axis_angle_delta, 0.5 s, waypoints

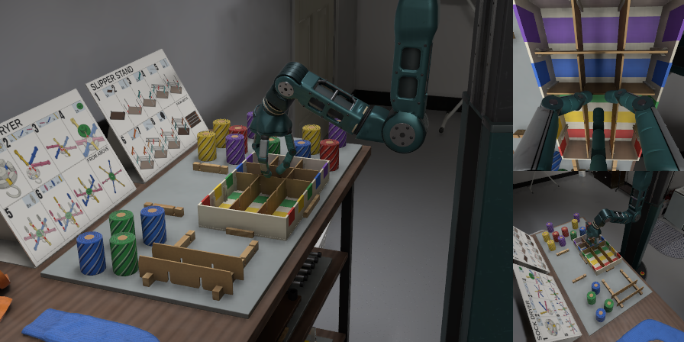R 369 -125 87, 2 0 -100, -65 76 -2, 23, tips 0 -20 152, 17 10 152, -17 10 152. Base. Camera 341 1418 729, 4 -92 -39, -100 -3 -2

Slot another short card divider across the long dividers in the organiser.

position: 7.4 18.3 1.3; rotation: -0.01 0.87 0.49 1.0; gripper: 2.4; thumb: 0.0 0.0 0.0; index: 0.0 0.0 0.0; middle: 0.0 0.0 0.0
base: 0.0 0.0 0.0
